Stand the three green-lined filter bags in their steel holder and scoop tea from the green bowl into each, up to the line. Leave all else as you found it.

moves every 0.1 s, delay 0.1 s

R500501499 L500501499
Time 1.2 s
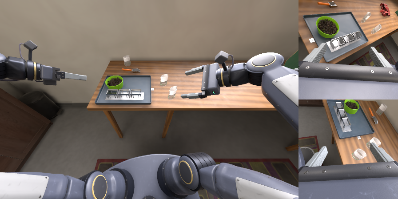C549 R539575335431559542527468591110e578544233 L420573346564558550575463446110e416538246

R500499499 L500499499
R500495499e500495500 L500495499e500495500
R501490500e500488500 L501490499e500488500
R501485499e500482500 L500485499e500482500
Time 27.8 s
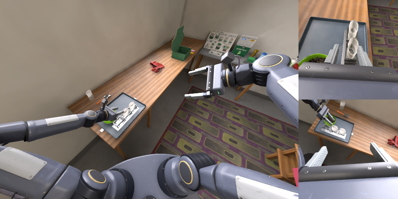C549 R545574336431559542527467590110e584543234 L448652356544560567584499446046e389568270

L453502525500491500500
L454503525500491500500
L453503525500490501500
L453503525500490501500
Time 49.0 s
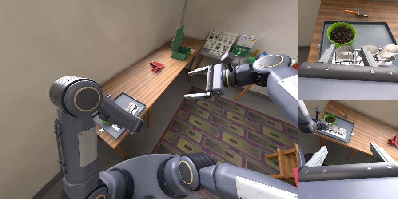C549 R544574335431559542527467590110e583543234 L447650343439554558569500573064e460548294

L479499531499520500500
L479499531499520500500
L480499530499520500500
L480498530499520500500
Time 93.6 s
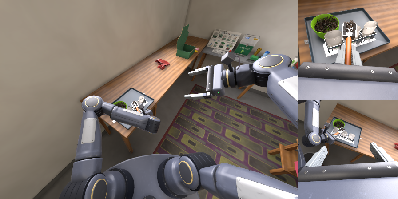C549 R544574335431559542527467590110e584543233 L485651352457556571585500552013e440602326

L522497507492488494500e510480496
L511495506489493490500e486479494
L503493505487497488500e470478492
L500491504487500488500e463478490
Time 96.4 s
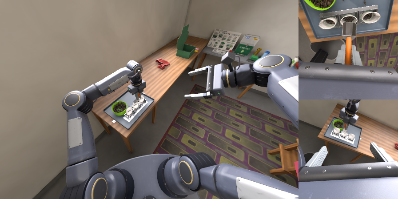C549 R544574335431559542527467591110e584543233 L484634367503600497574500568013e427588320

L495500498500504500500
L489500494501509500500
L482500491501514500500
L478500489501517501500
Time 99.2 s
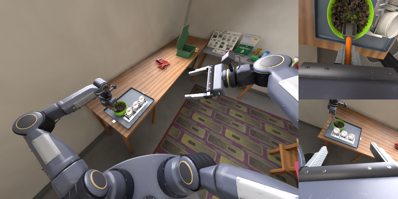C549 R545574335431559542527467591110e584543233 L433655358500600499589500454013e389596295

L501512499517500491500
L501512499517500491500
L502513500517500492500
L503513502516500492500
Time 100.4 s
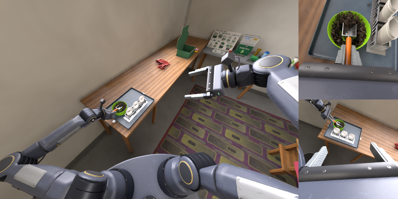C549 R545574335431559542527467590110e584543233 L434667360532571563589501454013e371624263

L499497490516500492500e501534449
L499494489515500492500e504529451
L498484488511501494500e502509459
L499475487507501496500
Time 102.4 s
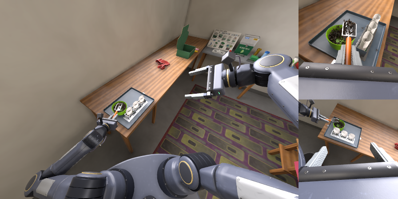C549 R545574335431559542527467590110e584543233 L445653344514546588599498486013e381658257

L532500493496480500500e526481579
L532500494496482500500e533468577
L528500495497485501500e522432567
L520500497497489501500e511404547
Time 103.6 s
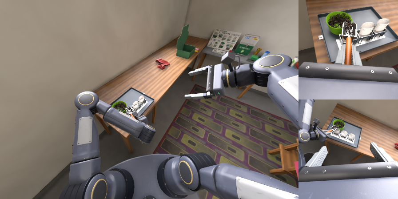C549 R545574335431559542527467590110e584543233 L475651339458555572586499551013e437592324

L515496502490489493500e493478491
L506493503487495489500e472469483
L500491503486499487500e458465477
L498489504486500486500e453470475
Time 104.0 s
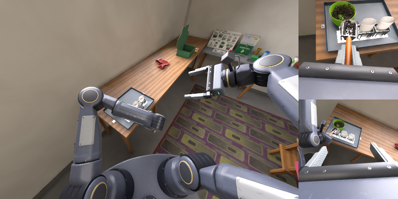C549 R544574335431559542527467591110e584543233 L482649340451569553574500568013e442583321

L497488505486501486500
L496487506486501487500
L495486507486500487500
L494486508485500487500
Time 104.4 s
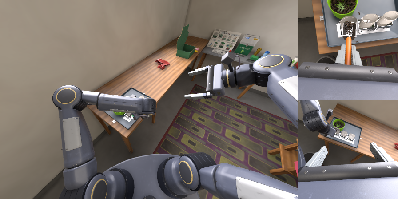C549 R544574335431559542527467591110e584543233 L481644342467587536574500567013e428576314

L493488508486500487500
L493489509486500487500
L493490510486500487500e465515488
L492490511485500486500e469518491
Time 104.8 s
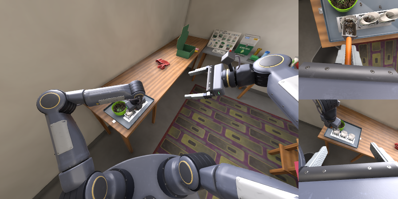C549 R545574335431559542527467591110e584543233 L477638346486598516574500567013e417578310

L491492511486500487500e472518492
L491493511486500487500
L492495509488500489500
L495497507492500492500
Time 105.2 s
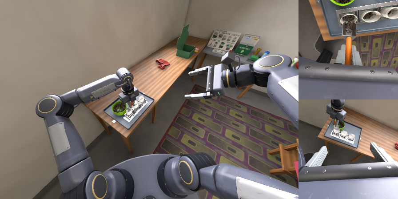C549 R545574335431559542527467590110e584543233 L473634351506600494574499567013e411586311

L498499504496500496500
L500500501
L502500499501500501500
L503501498503500503500
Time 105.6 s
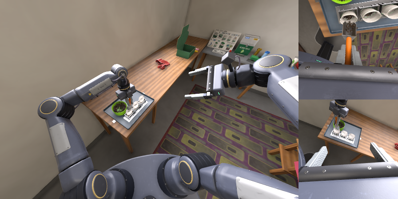C549 R545574335431559542527467590110e584543233 L471633353514598486574499567013e409588311

L504502497505500505500
L504502497507500507500
L504502497506500506500
L504502497505500505500
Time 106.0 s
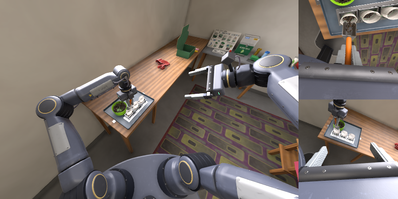C549 R545574335431559542527467590110e584543233 L472634352508599493574499567013e410586310

hold
hold
hold
hold
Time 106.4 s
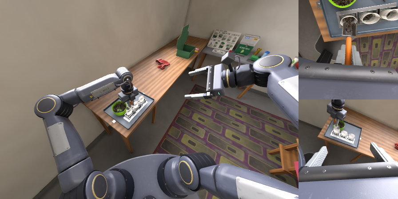C549 R545574335431559542527467591110e584543233 L472634351503600497574499567013e411584310

hold
L504500497502500502500
L508501493505500505500
L511501489508500507500
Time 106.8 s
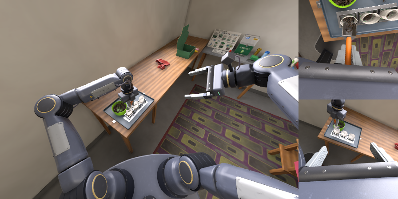C549 R545574335431559542527467591110e584543233 L473634350502600498574500567013e411583310

L513502488509500508500
L511501490507500507500e495493493
L508501493505500505500
L505501496
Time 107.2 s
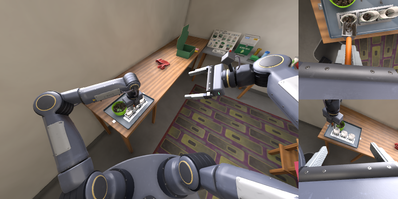C549 R545574335431559542527467590110e584543233 L477634346492599510574500567013e415579310

hold
hold
hold
L503503498503500503500
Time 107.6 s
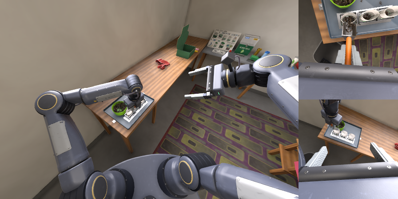C549 R545574335431559542527467591110e584543233 L478634345490599512574500567013e416578310

L505505495506500506500
L508506493510500509500
L507508493512501510500
L498508493510505509500
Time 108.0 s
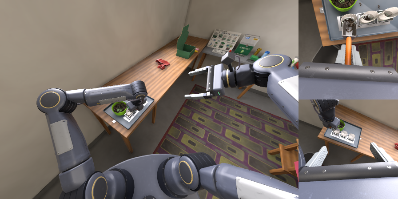C549 R545574335431559542527467590110e584543233 L480636343480595523574500567013e420576310

L488507495507510507500
L478506497504515503500e460499476
L472504498501517501500e448502468
L470503499500518500500e446503462
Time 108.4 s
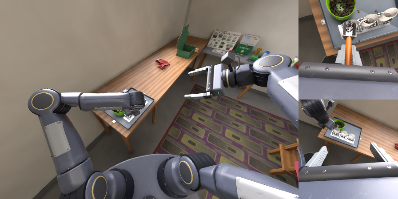C549 R544574335431559542527467591110e584543233 L473639341478591535584500554013e417573307

L469503501500518500500e446504457
L469503502500518500500e448507454
L468503503500518500500e450510452
L468503503500518500500e453513450
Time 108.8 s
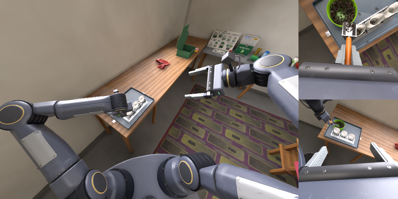C549 R545574335431559542527467591110e584543233 L461640342487591539595500533013e400575295

L469503504500518500500e457517450
L469503505500518501500e462520452
L469504506500519501500
L473508506499518500500
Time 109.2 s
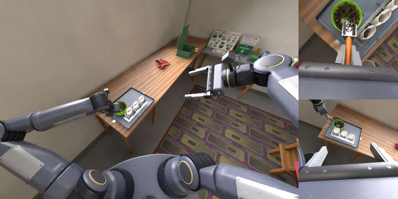C549 R545574335431559542527467591110e584543233 L446641343497591541600500506013e385580280

L476512506497518500500
L482516506494517501500
L488519505493515502500
L493518503494512502500
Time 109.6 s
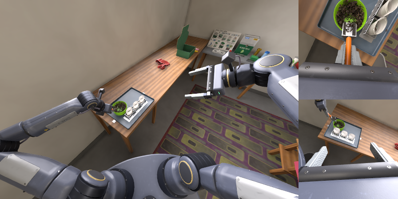C549 R545574335431559542527467591110e584543233 L434646346508594534597500477013e379588272

L496515500496509501500
L498511497498504501500
L499509495e491513486
L500503493e491509483
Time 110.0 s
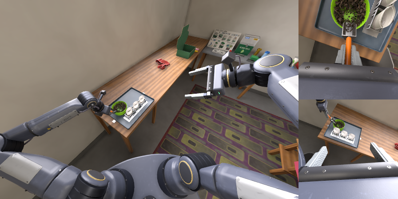C549 R545574335431559542527467590110e584543233 L432652346510595529594500467013e377593273

L500498493
L499496491
L499496491
L499496492
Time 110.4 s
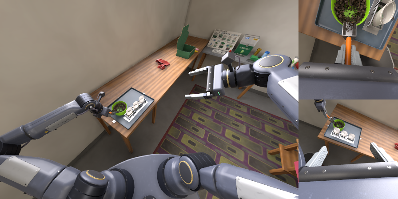C549 R545574335431559542527467590110e584543233 L431651343510595529594500467013e376594271

L500497494
L501498496
L502498500499501500500
L503497504497501501500
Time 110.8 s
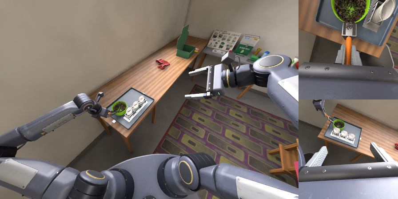C549 R545574335431559542527467590110e584543233 L430650341510595528594500467013e376592268

L504494507494500502500
L505492510491500503500
L506492513489500504500
L506493513487500505500
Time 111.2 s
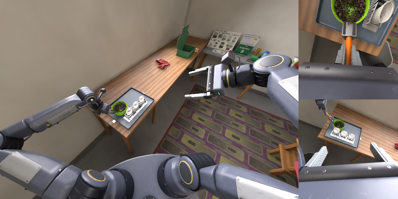C549 R545574335431559542527467590110e584543233 L431647345507598518594500466013e379590275

L506494512488500505500
L505496509491500503500
L504498505494500502500
hold
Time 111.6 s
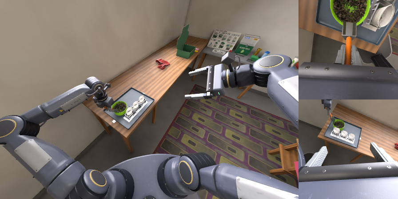C549 R545574335431559542527467590110e584543233 L433644349502600502594499466013e387587288

L502500500
hold
hold
L498505506502500500500
L495511513504500499500
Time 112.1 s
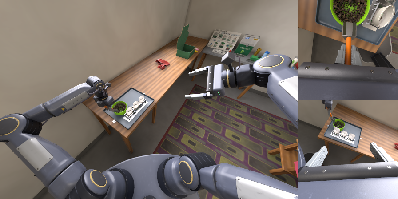C549 R545574335431559542527467590110e584543233 L433644349501600501594500466013e388587289

L498517515
L504520514503500499500e493518499
L506522514504500499500e492520498
L505522512506500498500
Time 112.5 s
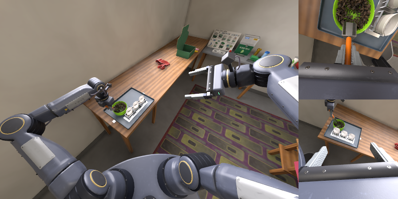C549 R545574335431559542527467590110e584543233 L432651355502600505594500466013e387592291

L503518506510500497500
L501516500515500495500
L500515496518499494500
L501514496518500493500
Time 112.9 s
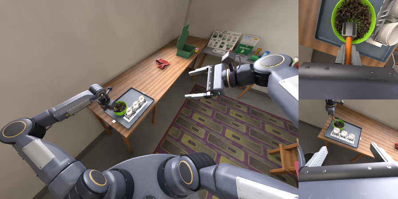C549 R545574335431559542527467591110e584543233 L433659358507598520594500466013e383597288

L502513499518500494500e477525461
L503512503517500494500
L504511506516500494500
L503509506516500495500
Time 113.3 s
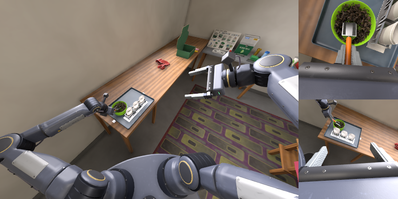C549 R545574335431559542527467590110e584543233 L433664358516588544594500467013e376605276

L502506501517500494500
L501502495518500494500
L500500492518500494500e489536449
L501498491517500494500e494538450
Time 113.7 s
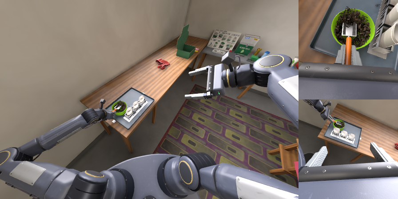C549 R545574335431559542527467591110e584543233 L433666359522575562594500467013e371616265

L502498491517500494500e498541448
L502496490517501495500e504539450
L503487489514501496500
L503477488510500497500
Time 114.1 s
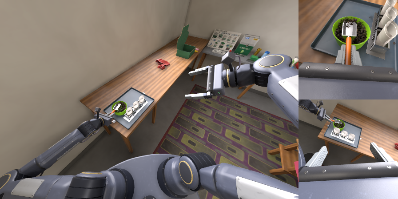C549 R545574335431559542527467591110e584543233 L433665356528555579594500467013e371635248

L503474490506500498500
L503478492503500499500
L503488496
hold
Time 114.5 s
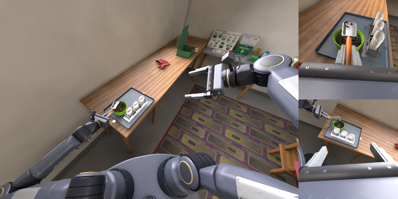C549 R545574335431559542527467590110e584543233 L433655351530542586594501467013e371636240

L504501500500501500500
hold
hold
hold
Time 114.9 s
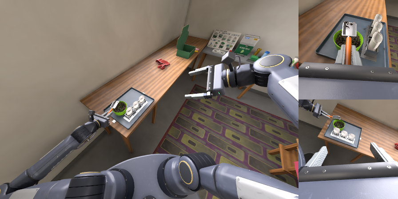C549 R545574335431559542527467590110e584543233 L433653351530542586594501467013e371634240

hold
hold
L504502500
hold
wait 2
